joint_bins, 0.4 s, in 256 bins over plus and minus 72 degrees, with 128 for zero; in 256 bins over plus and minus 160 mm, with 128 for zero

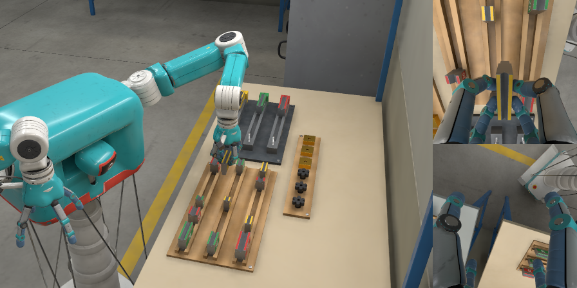R joints 115 81 -76 109 123 -104 -34, 375 -294 1145, 0 0 -100, 0 100 0, 126, tips 0 -73 123, 72 0 123, 0 72 123, -72 0 123. L joints 97 83 -82 123 -73 84 -50, 379 297 983, 0 -1 -100, -33 -94 1, 22, tips 0 17 121, 18 0 122, 0 -18 122, -18 0 122. Torso joints 386. Base. Camera 1140 -657 1871, -53 63 -56, 77 64 0

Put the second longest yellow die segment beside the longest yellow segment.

128 128 128 128 128 128 128 255 128 128 128 128 128 128 128 128 128 128 128 128 121 161 130 142 129 129 108 14 128 128 128 128 128 128 128 128 128 128 128 128 128 128 128 128
